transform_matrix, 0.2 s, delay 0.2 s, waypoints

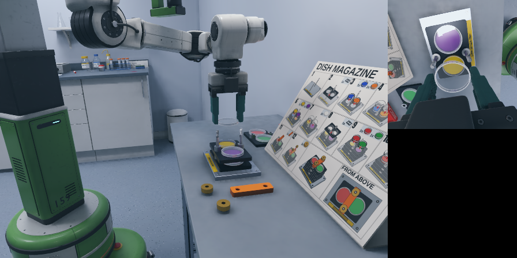R 645 118 131, 0 0 -100, -78 -63 0, 58. Base. Camera 922 -524 333, -49 81 -31, 86 50 -4
matrix: 0.626 -0.780 0.002 0.645 -0.780 -0.626 -0.001 0.118 0.002 -0.001 -1.000 0.131; gripper: 0.058
base: 0.000 0.000 0.000

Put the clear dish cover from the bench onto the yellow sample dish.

matrix: 0.631 -0.776 -0.001 0.637 -0.776 -0.631 -0.001 0.128 0.000 0.001 -1.000 0.088; gripper: 0.054
